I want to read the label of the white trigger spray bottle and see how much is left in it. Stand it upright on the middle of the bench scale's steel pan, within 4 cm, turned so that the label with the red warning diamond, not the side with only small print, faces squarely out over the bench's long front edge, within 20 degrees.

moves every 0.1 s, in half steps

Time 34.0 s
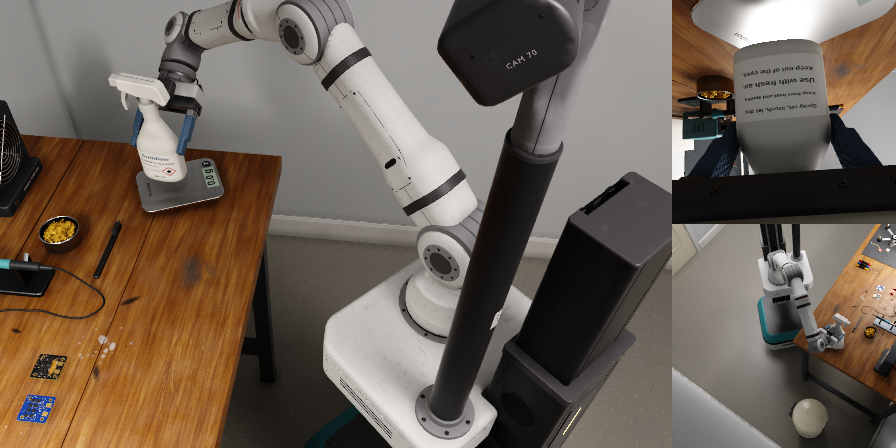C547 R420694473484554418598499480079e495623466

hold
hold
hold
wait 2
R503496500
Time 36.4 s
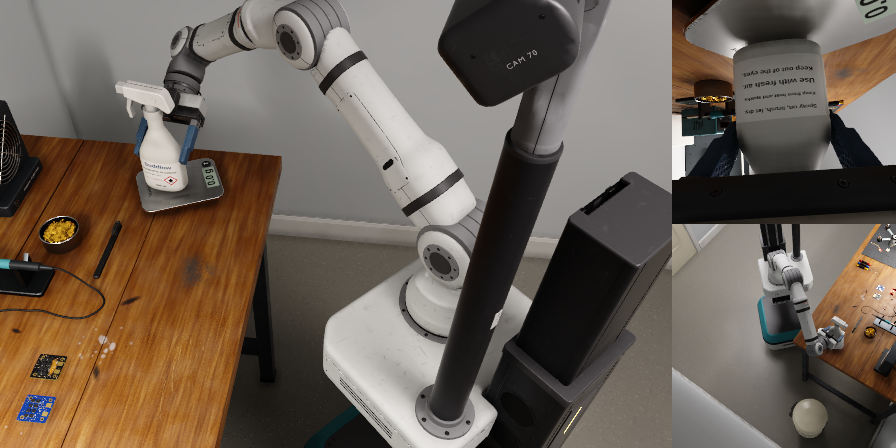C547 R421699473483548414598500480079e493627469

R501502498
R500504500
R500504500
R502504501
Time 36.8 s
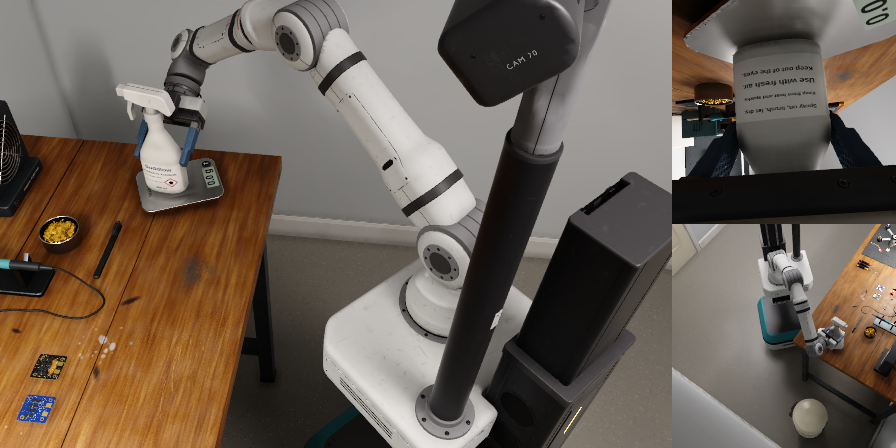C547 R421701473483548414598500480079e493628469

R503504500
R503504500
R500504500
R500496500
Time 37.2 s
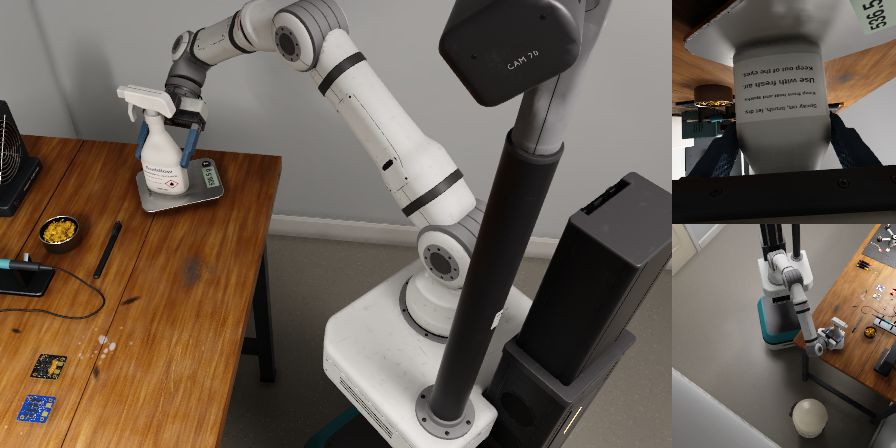C547 R421701473482548414598500480079e493628469

hold
hold
hold
hold
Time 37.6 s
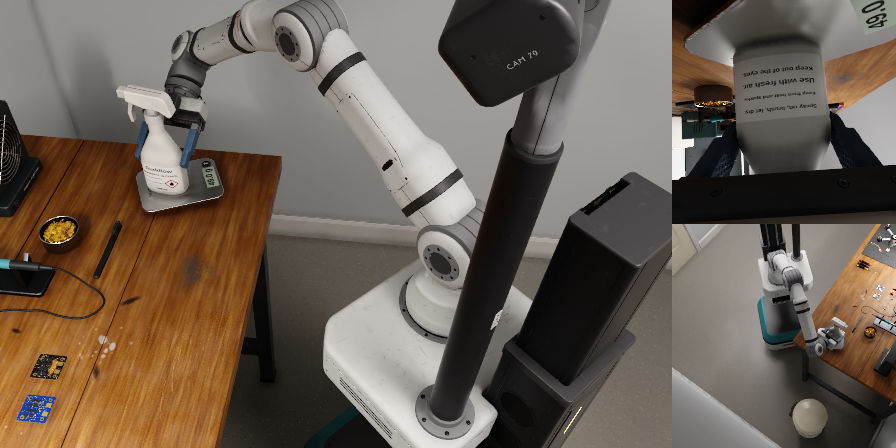C547 R421701473483548414598500480079e493628469

hold
R503498500
R501502498499500502531
hold
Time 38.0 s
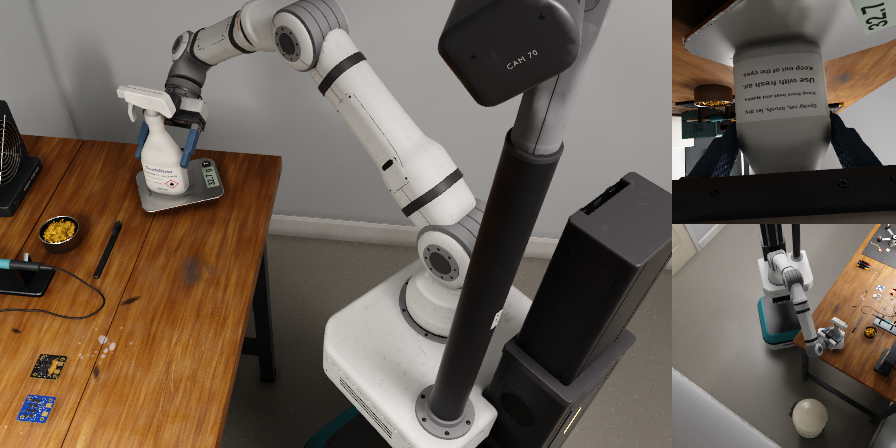C547 R421701473482548414598500480079e493628469

R500502500500500500500
hold
hold
hold
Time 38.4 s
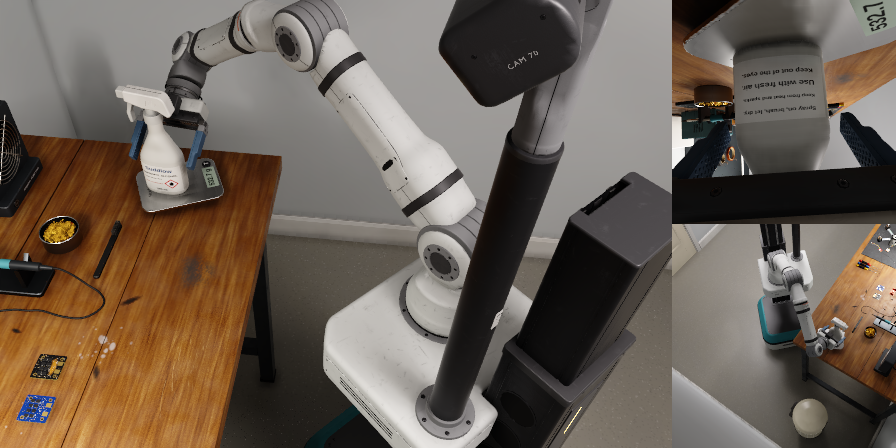C547 R421702473482548414598500480109e493628469

hold
hold
R502496504
R507484522
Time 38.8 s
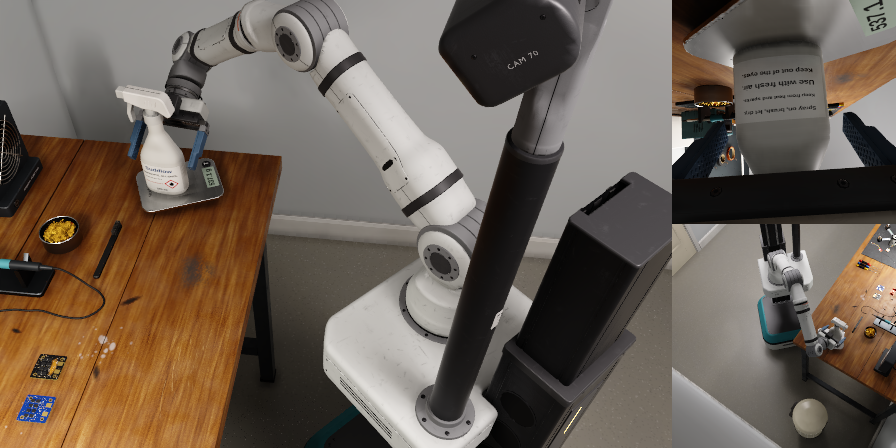C547 R421702473482548414598500480110e493628469

R514468542
R523452558504506498500
R528444561510512497500
R526448550515518496500
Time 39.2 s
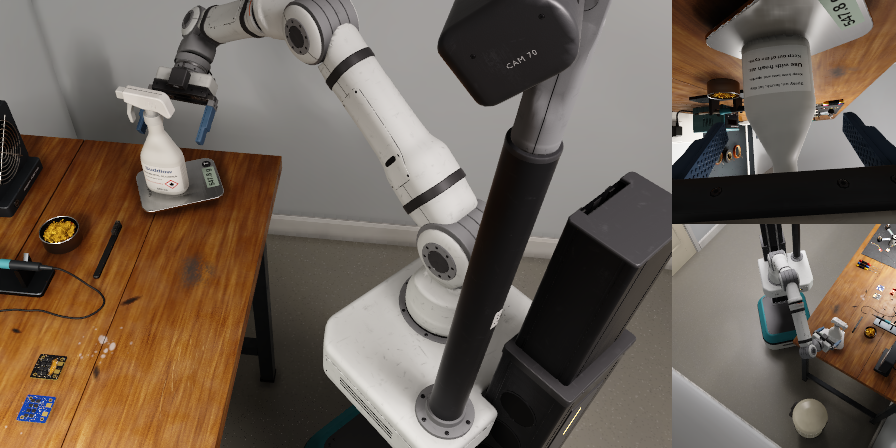C547 R425692484479551417597500476110e498626472

R521458537522524493500
R517464527524528490500
R520464524523530489500
R519464521523530489500
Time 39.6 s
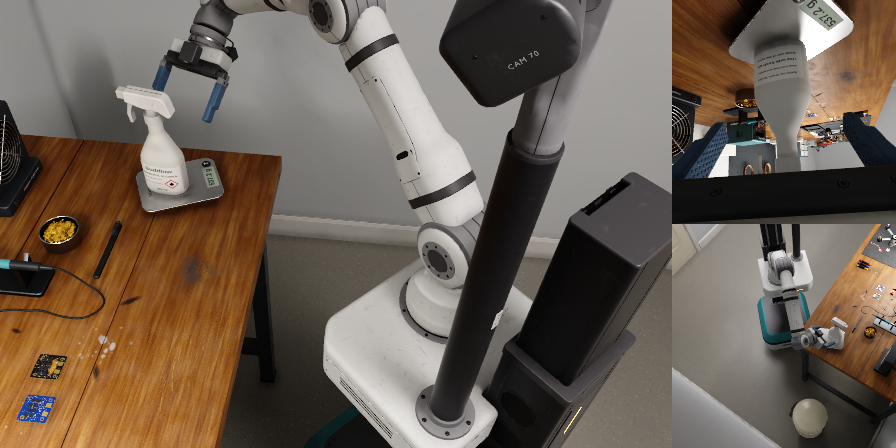C547 R429684491467565432590499457110e507613467

R520464517521530488500
R521462512519530487500
R520462510518530486500
R521460505516532487500
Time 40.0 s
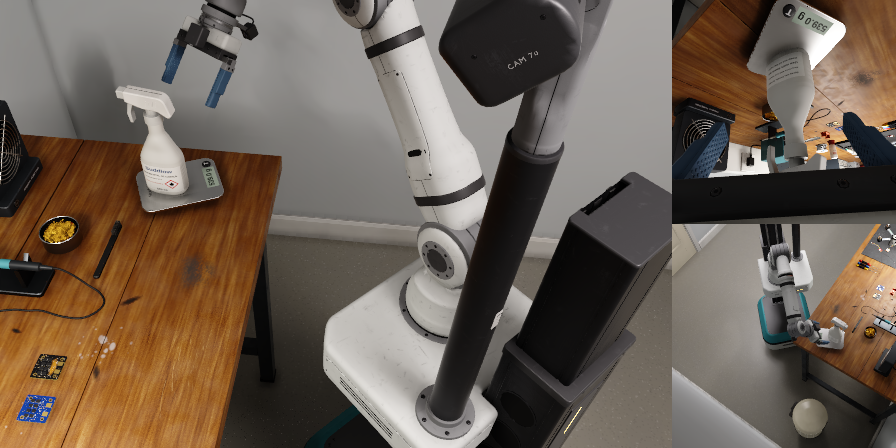C547 R433676495461578451578499437110e516602457

R522460501514534488500
R521458498512534486500
R518460496509534487500
R515460489507536490500
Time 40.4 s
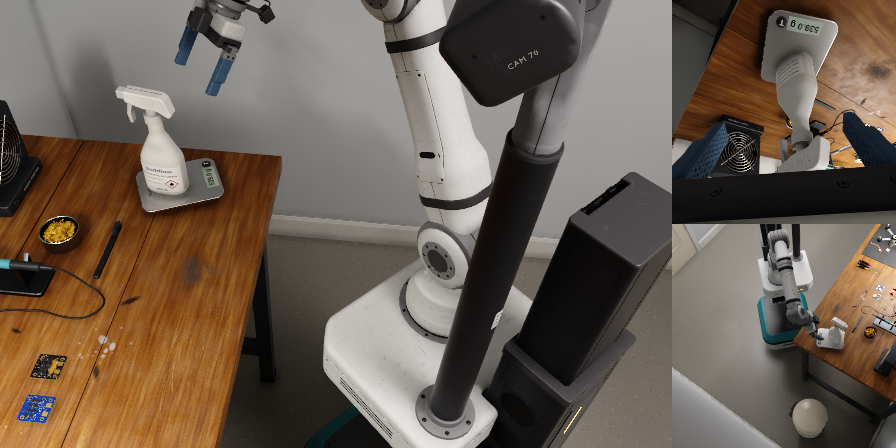C547 R438667494458585469559500419110e524593446

R514462483506536492500
R511462478503538495500
R506466477501538496475
R501468474498538499500
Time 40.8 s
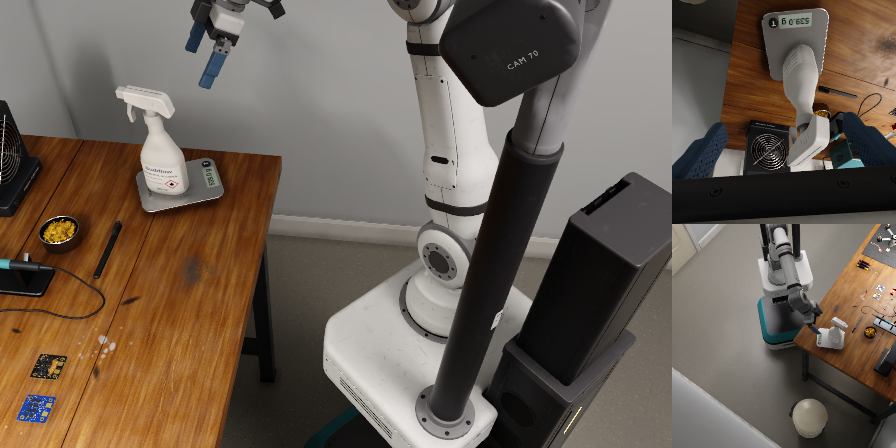C547 R440659490455588484534500406110e531588436

R495472472499538502500
R490476469499538504500
R484480467500538507500
R478486465501536508500
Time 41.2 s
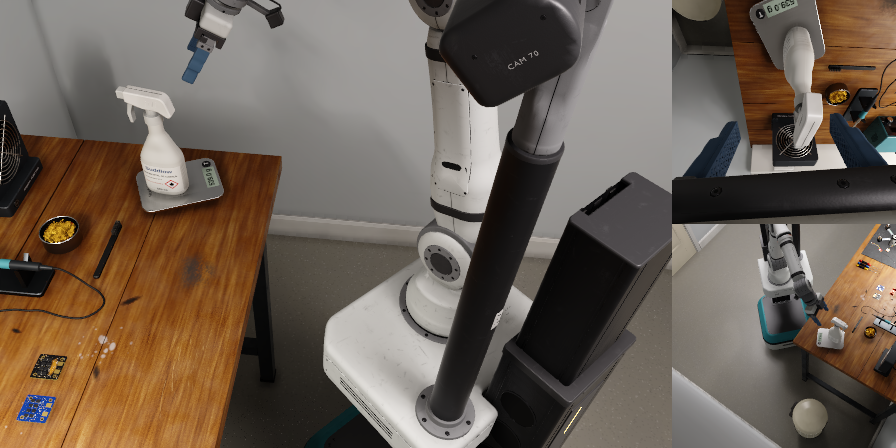C547 R438654484450586497505499400085e538585426

R474490464500536510500
R463496462500532510500
R461502462500524507500
R473504476500512503500
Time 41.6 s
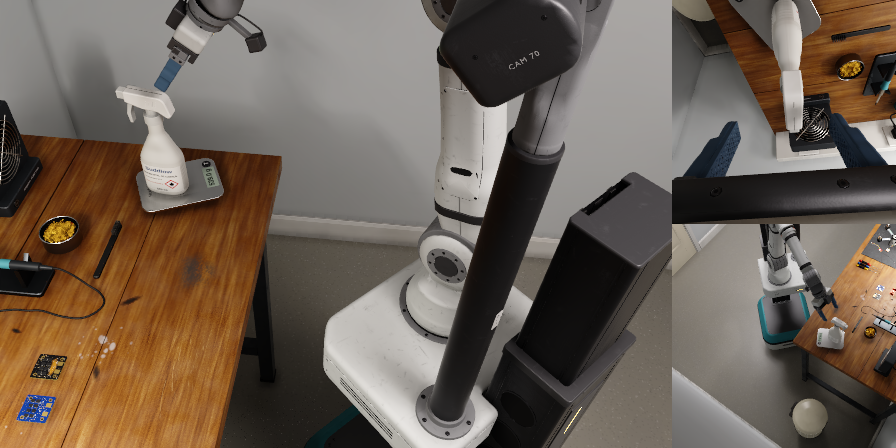C547 R431653475445583510482500402085e541584421

hold
R500498500
R500498500499500502500
hold
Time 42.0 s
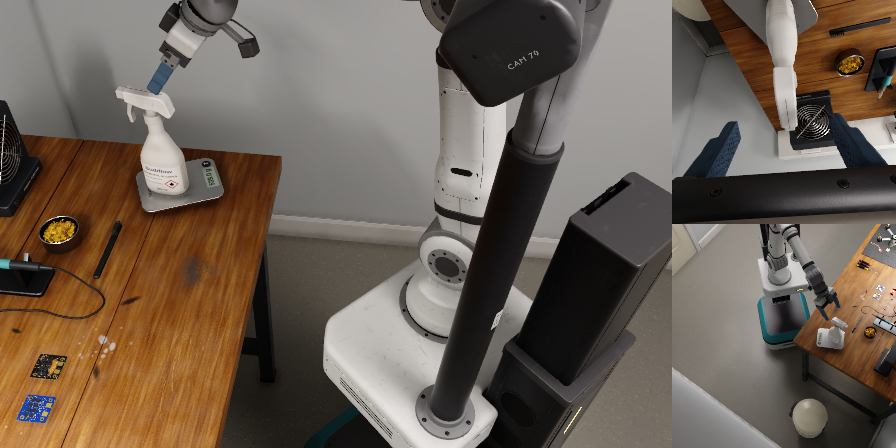C547 R430653474445583511480499402085e540584421

R500500500500500500500
hold
hold
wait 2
R500502500
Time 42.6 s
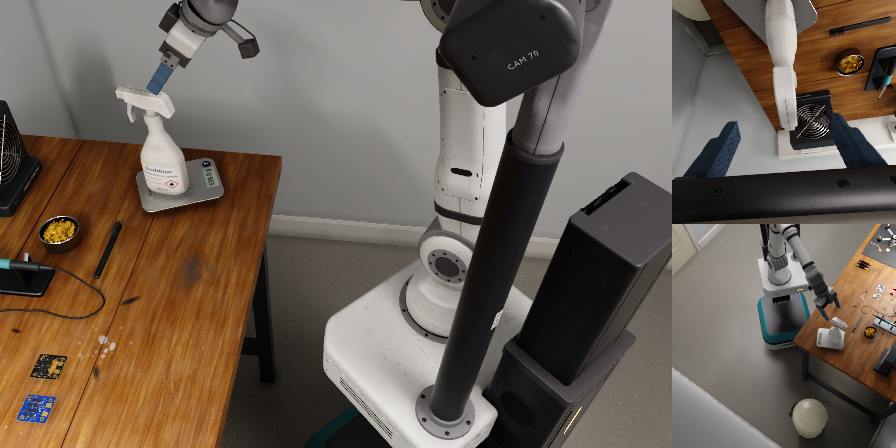C547 R430653474445583511480499402085e540584421

hold
hold
hold
R486526502500498500470
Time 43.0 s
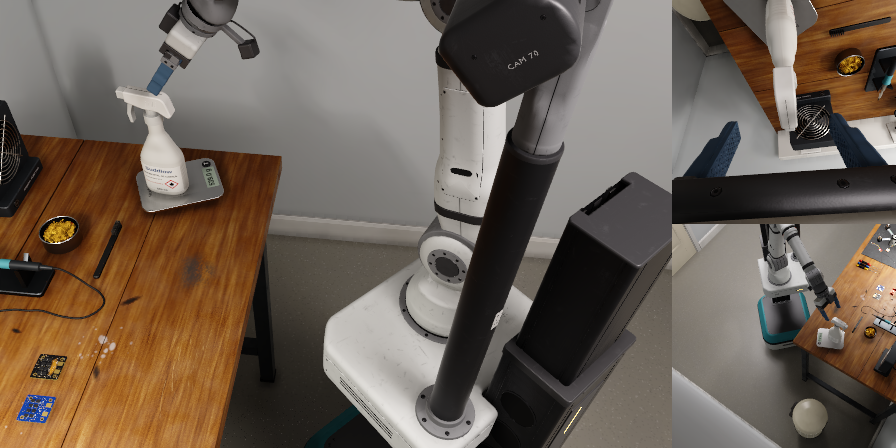C547 R430654474445583511481499402085e540584421

R469550505501496498500
R462560505
R466552503500498500500
R476540503
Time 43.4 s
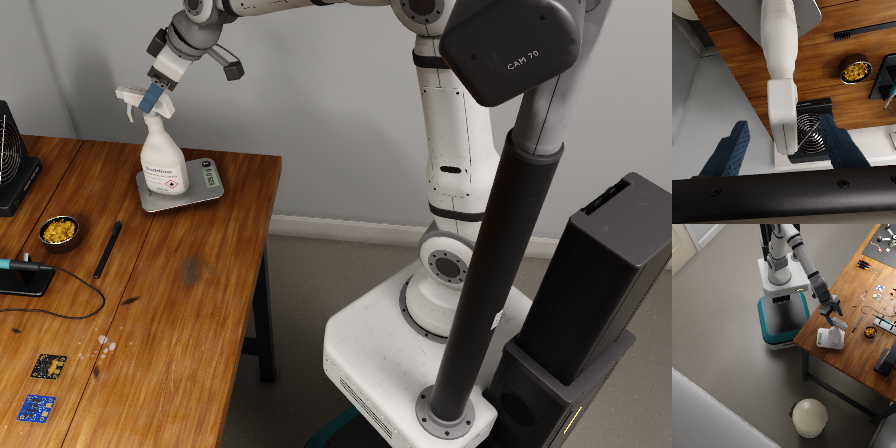C547 R422666475445583509483500402062e532586425

R479530505
R489516502
hold
hold
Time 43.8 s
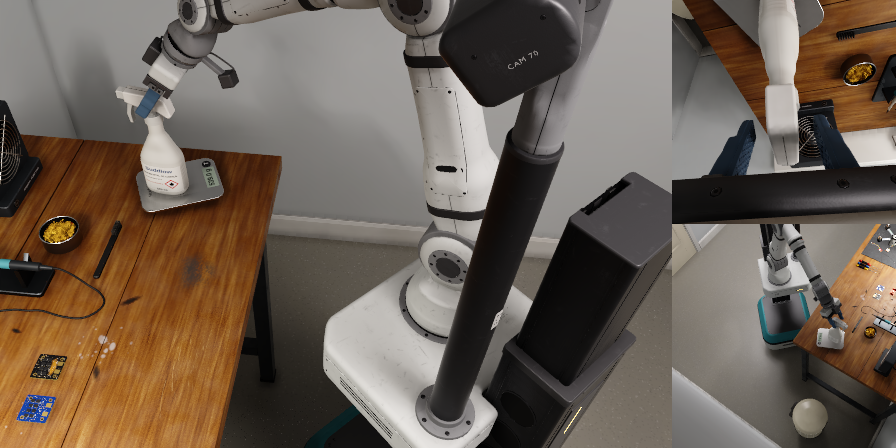C547 R420669475445583509483500402055e529587427

R500500500500500500462
hold
hold
hold
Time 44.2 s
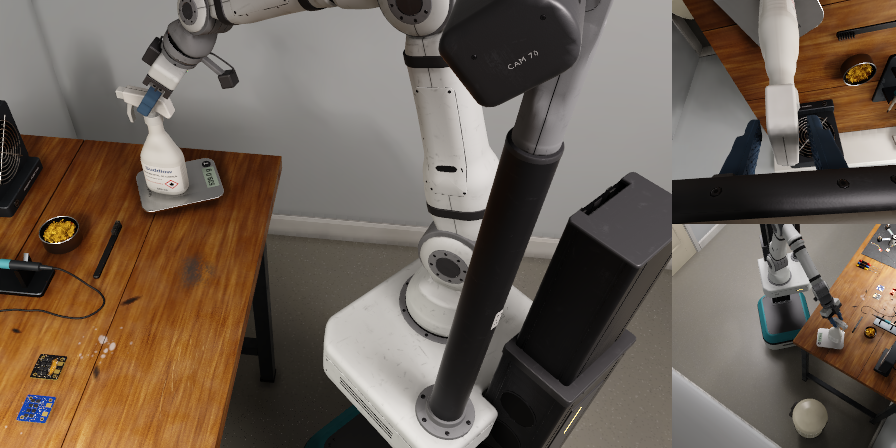C547 R420669475445583509483500402038e529587427

hold
hold
hold
hold
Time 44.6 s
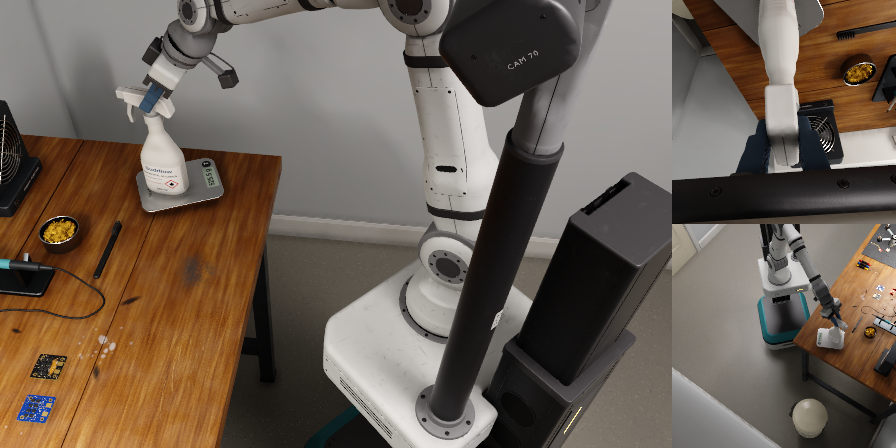C547 R420669475445583510483500402024e529587427

hold
R500498500500500500490
hold
hold
